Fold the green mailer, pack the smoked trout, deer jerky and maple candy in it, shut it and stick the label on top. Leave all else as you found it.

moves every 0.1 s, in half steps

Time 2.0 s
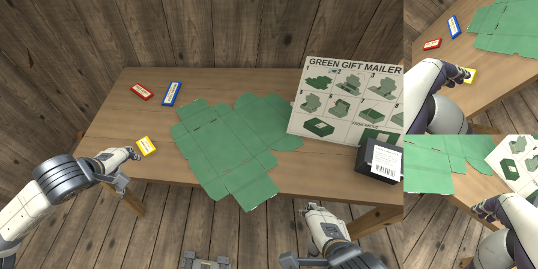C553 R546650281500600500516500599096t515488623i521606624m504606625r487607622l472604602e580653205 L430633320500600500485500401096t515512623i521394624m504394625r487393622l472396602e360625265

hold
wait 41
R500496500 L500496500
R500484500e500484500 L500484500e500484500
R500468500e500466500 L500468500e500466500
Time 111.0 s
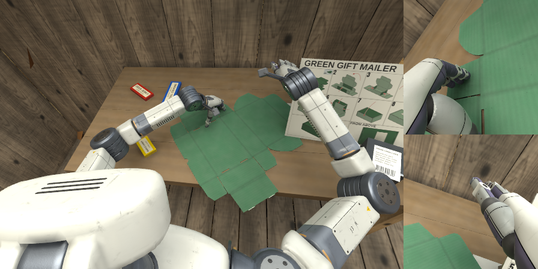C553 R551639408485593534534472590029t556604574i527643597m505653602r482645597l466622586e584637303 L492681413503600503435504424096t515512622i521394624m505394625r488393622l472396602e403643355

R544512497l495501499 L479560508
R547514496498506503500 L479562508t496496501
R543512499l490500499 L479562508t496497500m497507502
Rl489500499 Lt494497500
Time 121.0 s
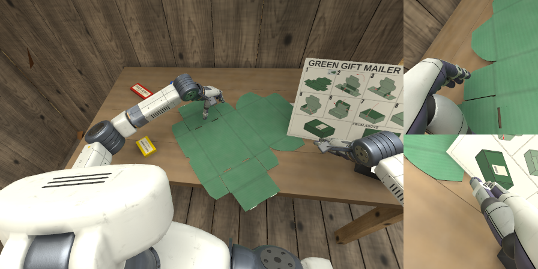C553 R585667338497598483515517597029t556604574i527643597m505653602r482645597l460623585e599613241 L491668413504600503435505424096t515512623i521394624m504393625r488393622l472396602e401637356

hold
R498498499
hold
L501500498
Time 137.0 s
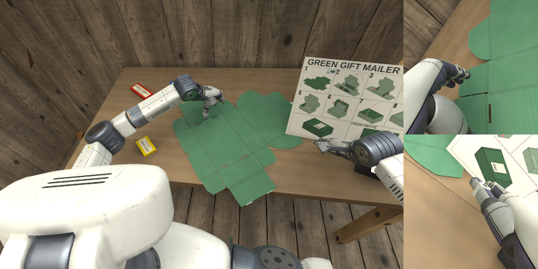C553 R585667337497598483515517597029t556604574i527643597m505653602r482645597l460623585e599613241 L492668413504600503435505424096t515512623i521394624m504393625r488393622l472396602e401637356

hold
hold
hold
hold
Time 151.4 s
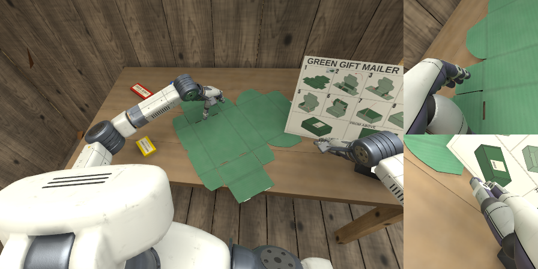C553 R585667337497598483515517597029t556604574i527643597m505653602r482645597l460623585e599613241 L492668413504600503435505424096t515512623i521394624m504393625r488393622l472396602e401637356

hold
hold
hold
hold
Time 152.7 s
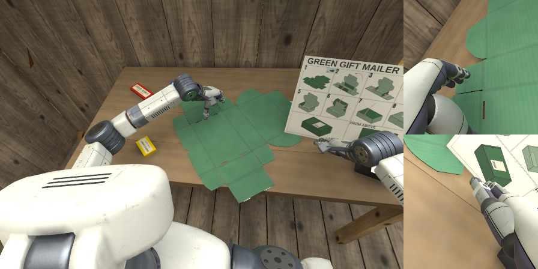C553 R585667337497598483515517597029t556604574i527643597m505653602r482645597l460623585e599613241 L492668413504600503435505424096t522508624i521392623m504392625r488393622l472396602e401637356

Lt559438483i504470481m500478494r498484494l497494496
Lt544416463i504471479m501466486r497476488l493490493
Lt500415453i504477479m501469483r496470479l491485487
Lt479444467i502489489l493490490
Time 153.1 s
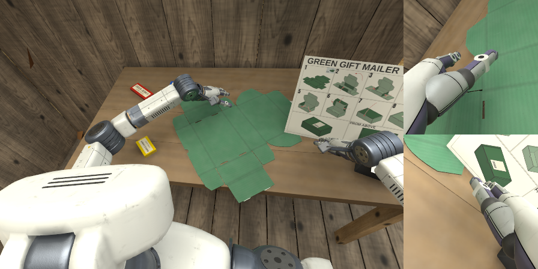C553 R585667337497598483515517597029t556604574i527643597m505653602r482645597l460623585e599613241 L492668413504600503435505424038t573410580i526360601m505354609r484362604l463383592e401637356

Lt477475487i501495494m500489490r498488489
Li500498497l498497496
Lt496498500i500500499l498497496
Li500500499
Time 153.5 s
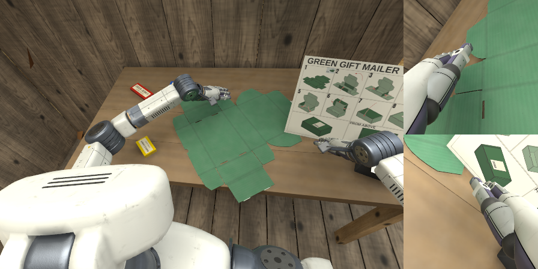C553 R585667337497598483515517597029t556604574i527643597m505653602r482645597l460623585e599613241 L492668413504600503435505424028t556396575i526360601m505346602r482355597l460378586e401637356

R480506506504496500500 L481508493501506498500t501500500i500500499
R443518519516486501500 L446520480504518493500i500499499
R412526527523478500500 L418532470508526491500i501495494
R401526530525476502500 L406534465509528489500i501495494
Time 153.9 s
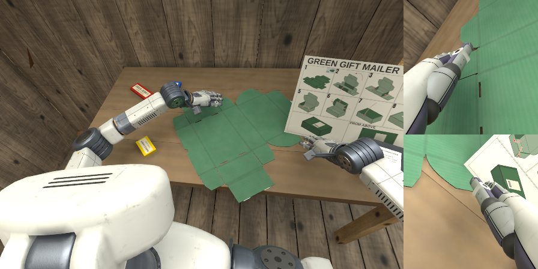C553 R575670341498600492507508599029t556604574i527643597m505653602r482645597l460623585e599614242 L482672409508600506427510432028t557397575i526360602m505346602r482355597l460377585e388642354

R404528529527476503500 L409534464509528489500t498499500
R405532530527476503500 L411534465507528488500
R407530532527476503500 L415536466506528490500e404516447
R405528530527476503500 L416538469506526490500t501500500e414510446
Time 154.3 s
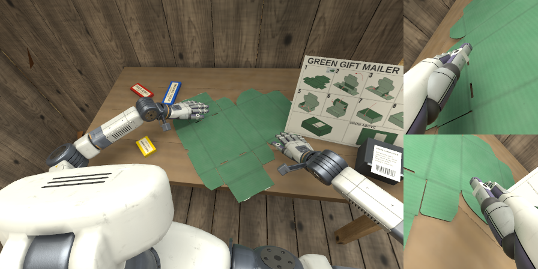C553 R553676349496599513487487598029t556604574i527643597m505653602r482645597l460623585e600619247 L462679401518598510415521451028t556396575i527359600m504346602r482355598l460377585e366648343

R411532529525476502500 L435542476505520492500
R422540527522480502500 L464548487502512497500t499500500
R445546520516486501500 L489550495t497499500
R473552509509492501500 L497552501500502500500
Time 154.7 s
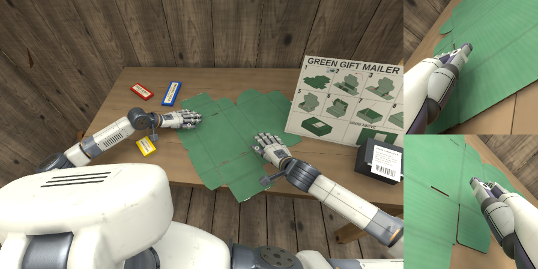C553 R538685354493596526475474593029t556604574i527643597m505653602r482645597l460623585e600629255 L455689398522597510412524458028t555396575i527359600m504346602r482355598l460377585e357651336

R491552504 L500552500t499499500
R497552501 L500548500t501500500
R500554500 L498542499
R502554501 L498532499t499500500i500503503
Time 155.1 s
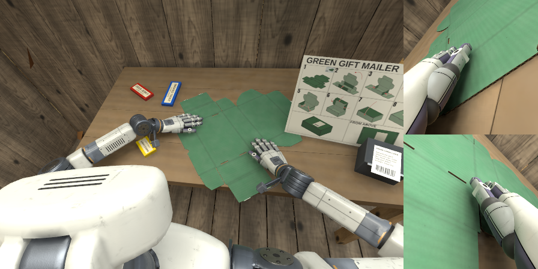C553 R537695354492596527474472592031t556604574i527644596m504656599r482646596l460623585e599635257 L455695399525596513413528459033t555396575i526354594m504343597r482353595l460377585e358655334

R506544501m500499501 L501526498t500500499i501502501m500504505
R511534502496500500500 L502522497495498508500t501500500i501504504m500505506r500503503
R515526502492498497500i500497504m500496505 L506522494t501500500i501504504m501506506
R521524504489498498500 L511522490494498510500i502505504m501506506r501504504
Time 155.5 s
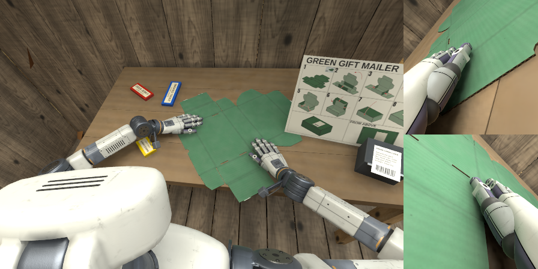C553 R538697355492595531472467590034t556604574i528648591m505659595r483649592l461624584e599636256 L456695398526596514414529458032t556396574i525355595m504344598r481353595l460377585e358655334

R524522503487498499500m499495507r499495506l499499501 L514522490494496510500i503503501m501506507
R526520504487500499500i499495506m499494508r499494507 L514522490t501500500m501507508
R521520504t500499501i498495507m499493509l498498502 L510522492494500510500m502507508
R515522502i498494508m498490512r498494508 Lt499500500i503503501m502508509
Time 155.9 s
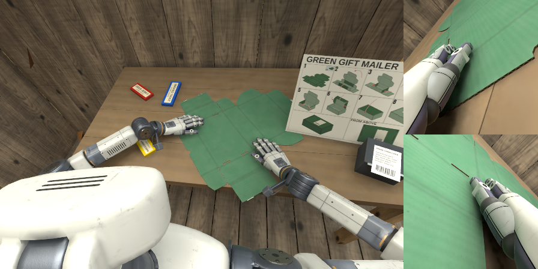C553 R540697355491595531470467590034t556604574i528647592m505658596r483648593l461623585e599634256 L458696397525596514415529455032t557396574i527355593m503343597r481353595l460377585e358656334

Ri498493508m498489512r498494508 L505522496i503503502
Rt499500501i498493508m498489513r498492509 Li502503503m502509510
Rt500500501i497492509m498489512r498493507 Li502503504m503509511r502504505
Rt500501500i497492509m498488512r498494507l499499501 Li501503505r503504505
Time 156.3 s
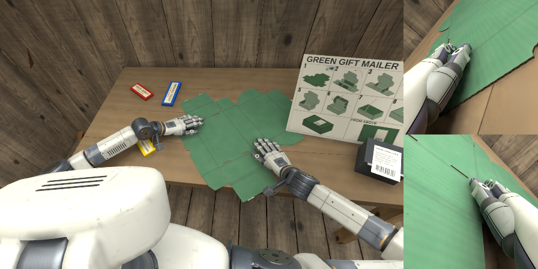C553 R540696356491594532470467589033t556604575i528646594m505656598r483647595l460622585e599634255 L458696397525596515415529455032t555396574i528356593m503343598r481353595l460377585e358656334

Ri497491510m498488513r498491509 Lm503510512
Ri497491510r498491509 Li500503505r503504506
Ri497491510r498491509 Li500504505m503510511r503505506
Ri497491510m498487513l501501499 Li500504505r503506506
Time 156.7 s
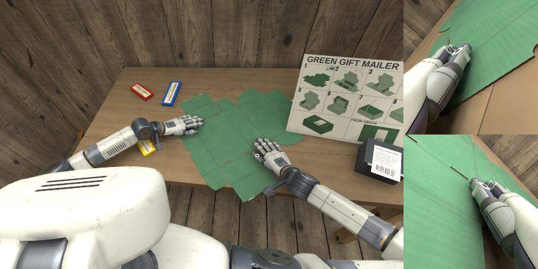C553 R540696356491594532470466589031t555604574i527645595m504655599r482645596l459622586e599634255 L458695397526595515416530456031t555396574i528356595m504344599r482354596l460377585e358656334

Ri497490510m498487513r498491509 Lm503511511r503506506
Rm498486514 Li499504505m503511512
L501524498i499504506m503512513r502505506
Ri498491509r499492509 Lm503513513
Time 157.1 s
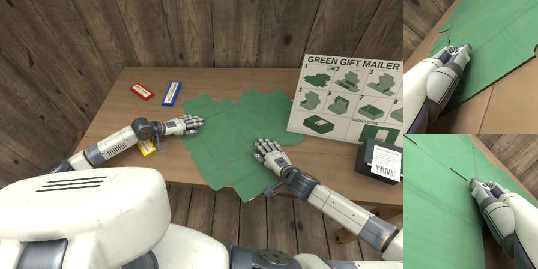C553 R541696356490594533470466589030t555604574i526643597m503654601r481644598l460623585e599634255 L458695396526595515415530456031t555396574i528356596m505345600r483355597l460377585e358656334

Rm500487513r500492509 Li498505506m502512512r501506507
Rr500493508 Li498504505m502512512
Ri499492509m500487513r500493507 Lm502513513
Rr500492508 Lr500505505
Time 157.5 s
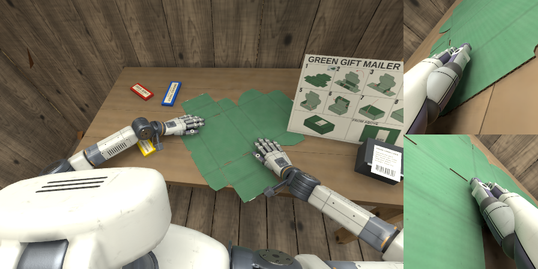C553 R541696355490594533470465589029t555604574i526643598m504654602r481644599l460623585e599634255 L458695396526595515415530456030t555396574i527356597m505346601r483355598l460377585e358656334

Ri499492508 Li498505506m502513513
Ri499491509r501494506 Li498506506
Ri499491508m500487512 Li499505505m502513512
Ri499493507 Li499507506m501513512
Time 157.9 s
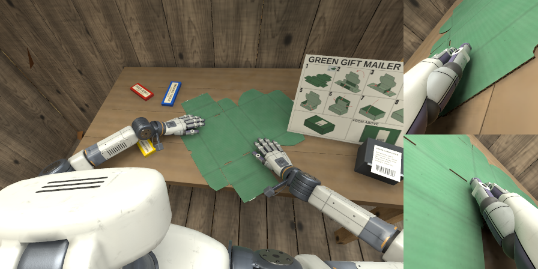C553 R541696355490594533470465589029t555604574i526642598m504653602r482644599l460623585e599634255 L459695396526595515415530457029t555396574i527357597m506347602r483356598l460377585e358656334

Ri499493507m500487512r501494505 Li499504504
Rr501495505 Lr500504504
Ri499493507m500487512 Lm500513512
Rr501494506
Rr501495505 Lr500503504
Ri499493506m501487512 Lm499513513
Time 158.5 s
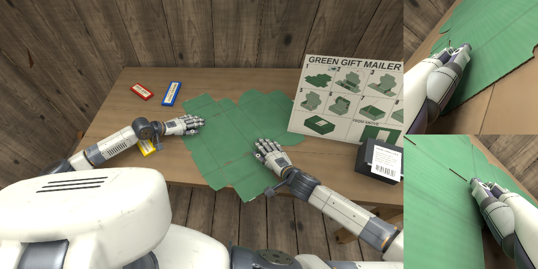C553 R541696355490594533471465589029t555604574i527643598m504653602r482644598l460623585e599634255 L459695396526595515415530457030t555396574i526357597m506346601r482356598l460377585e358656334

Li500504504
Ri499494506
Rm500487513 Lr501504504
Ri499494507 Li501504504
Li501504505m498514513
Lr501503503
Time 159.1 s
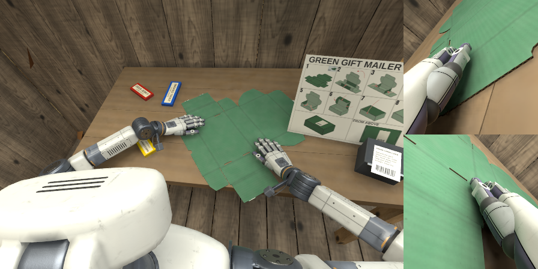C553 R541696355490594533471466589030t555604574i527643597m505654601r483644598l460623585e599634255 L459695396526595515415530457030t555396574i526357597m505346601r482355598l460377585e358656334

hold
R506530499483502497500r500495506 Li501504504m498514513
hold
Rm500486514r500495505
Lm498514514
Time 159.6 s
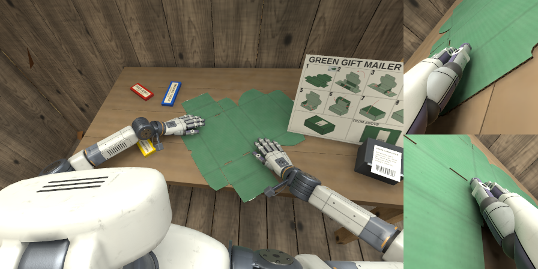C553 R541696355490594533470465589030t555604574i527643597m504654601r482645598l460623585e599634255 L459695396526595515415530457030t555396574i526357597m505346601r482356598l460377585e358656334

Li502504504m497514514
Rm500486513r500496505
hold
Lm497514513r500502503
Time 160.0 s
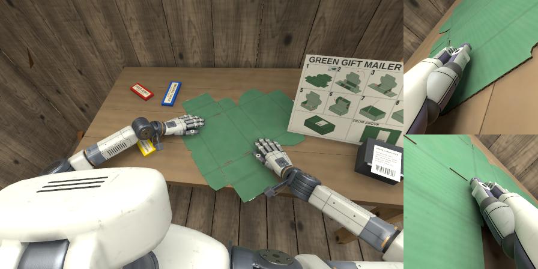C553 R541696355490594533470465589030t555604574i527643597m504654601r482645598l460623585e599634255 L459695396526595515415530457030t555396574i527357597m505346601r482355598l460377585e358656334

Rm501485514r500496504
Rr500497504 Li501504505
Lm497515514r501502502
Rr500497503 Li501504505
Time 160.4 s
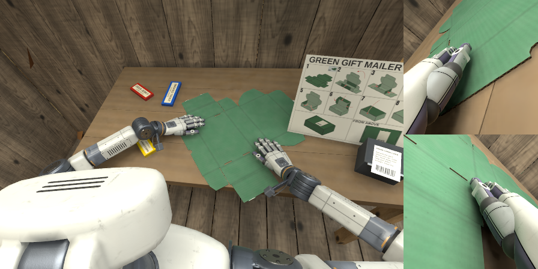C553 R541696355490594533470465589030t555604574i527643597m504654601r482645598l460623585e599634255 L459695396526595515415530457030t555396574i527356597m504346601r482355598l460377585e358656334

Rr501496504
Rr501496504 Li501504504
Rr500497503 Li502503503r500503502
Li501503504
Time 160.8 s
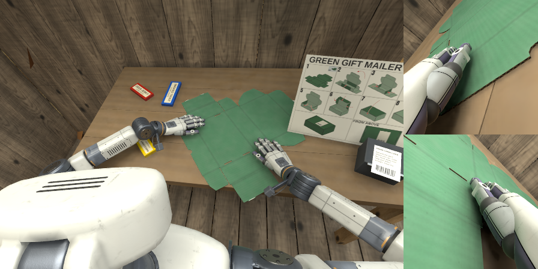C553 R541696356490594533470465589029t555604574i527643597m504653602r482644599l460623585e599634255 L459695396526595515415530457030t555396574i527356596m504346601r482355597l460377585e358656334

Rr500497502 Li501504504m498516514
Ri499494506r500497502 Li501503504
Rr500497501 Lr500501502
Rr500498501 Li501504504
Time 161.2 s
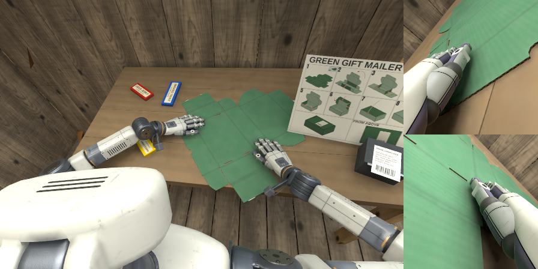C553 R541696356490594533470465589029t555604574i527643597m504653602r482645598l460623585e599634255 L459695396526595515415530457030t555396574i527356596m504346601r482356597l460377585e358656334

Rr500498500 Li500507507m498516515r501502502
Ri499494506r500497501 Li500506506r501503503
Li501504504m499517515
Lm499516515r501504504
hold
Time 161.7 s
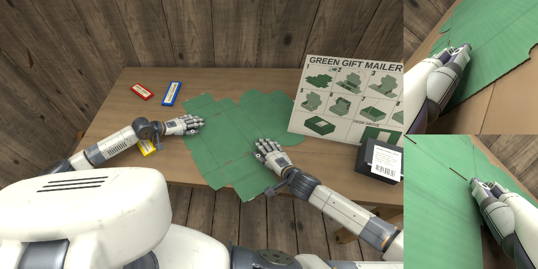C553 R541696355490594533470466589030t555604574i527643597m504654601r482644596l460623585e599634255 L459695396526595515415530457029t555396574i527357597m504347602r483356598l460377585e358656334

Rr500499501 Lr500503504
Rr501498503 Li500503503r500504504
Rm500484515 Lr500503504
Lr500502503
Rr500498503
Rr500498504 Lr500502502
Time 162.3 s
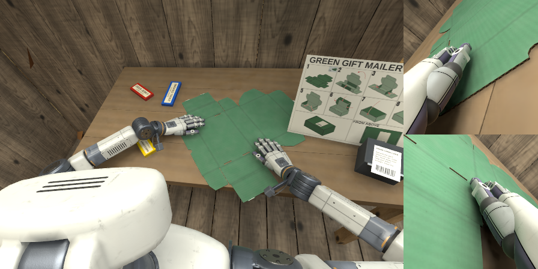C553 R541696355490594533470466589030t555604574i527643597m504654601r483644597l460623585e599634255 L459695396526595515415530457029t555396574i527357597m504346602r483355598l460377585e358656334

Rr500497504 Li499504504r500501501
hold
Rm501483516r500497504 Lm500516515r500502502
Ri498494507r500498503 Li500503504
Rr500497504
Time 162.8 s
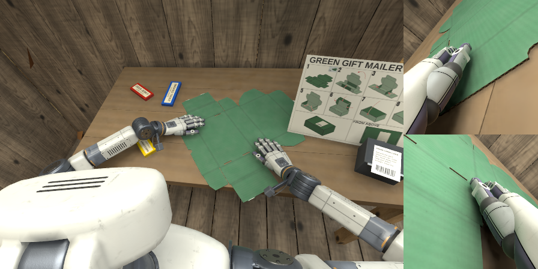C553 R541696355490594533470466589030t555604574i527643597m504654601r482645597l460623585e599634255 L459695396526595515415530457030t555396574i527357597m504346601r483355597l460377585e358656334

Rr500498503 Li500504505
Ri499494507
Rr500498502 Lm500517515r499502502
hold
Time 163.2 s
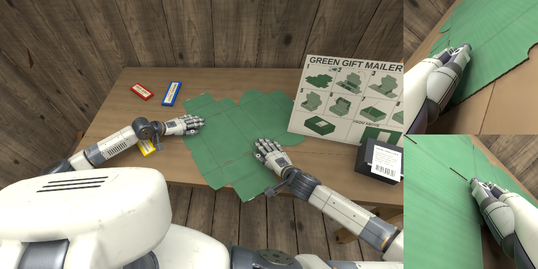C553 R541696355490594533470465589030t555604574i527644597m504654601r482645597l460623585e599634255 L459695396526595515415530457030t555396574i527356597m504346602r482355598l460377585e358656334

Ri499492508r500497503 Lm501517515
Rm501482516 Li499504504
Lm501517515
Ri499495506 Lr500501502
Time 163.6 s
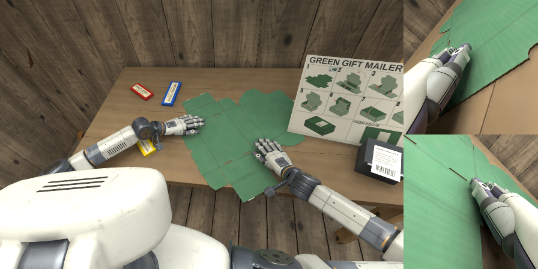C553 R541696356490594533470465589029t555604574i527643597m504653602r482645598l460623585e599634255 L459695396526595515415530457029t555396574i527357597m504347602r482356598l460377585e358656334

Ri499495506
Ri499495505
Ri499494506 Lr501503503
Ri499495505
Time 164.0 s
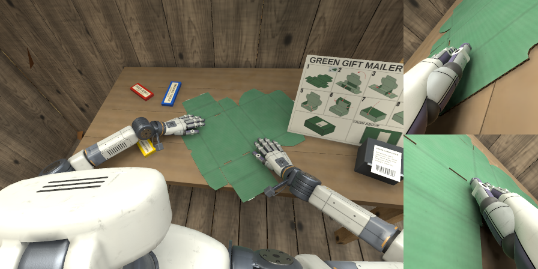C553 R541696356490594533470465589029t555604574i526643598m504653602r482645598l460623585e599634255 L459695396526595515415530457029t555396574i527357597m504347602r482355598l460377585e358656334

Lm501516515
Li500503503r500501501
Ri499496504r501498502
Ri499496503 Lr500501501
Ri500496503 Li499503504
Ri500497502
Ri500498501r500498501 Lm501517516
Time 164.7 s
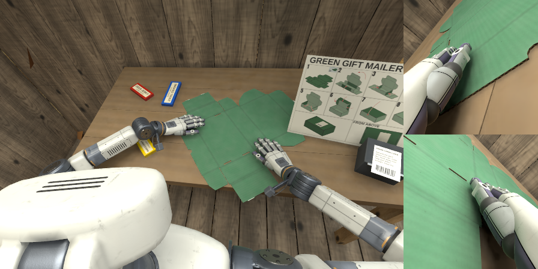C553 R541696356490594533470465589029t555604574i527643598m504653602r483644598l460623585e599633255 L459695396526595515415530457030t555396574i527356597m504346601r482355597l460377585e358656334

Ri500499500
Ri500500499m501484515r500498502 Li500503503
Ri500500498r500500501 Lr501502501
Ri500501497
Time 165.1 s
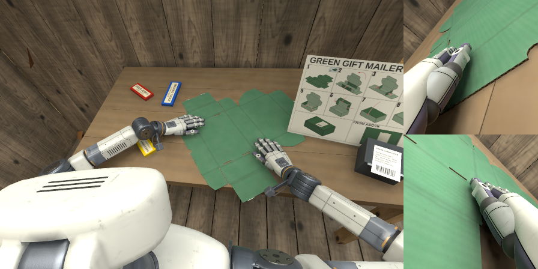C553 R541696355490594533470465589030t555604574i527644597m505654601r483645597l460623585e599633255 L459695396526595515415530457030t555396574i527356596m504346601r482355597l460377585e358656334

Ri500500498r500497503 Li500504504
Ri500502496m500482517r500497503 Lr500502503
Ri500501496r500497504 Lr500501502
Ri500503494m500481517r500497504 Lr500502503
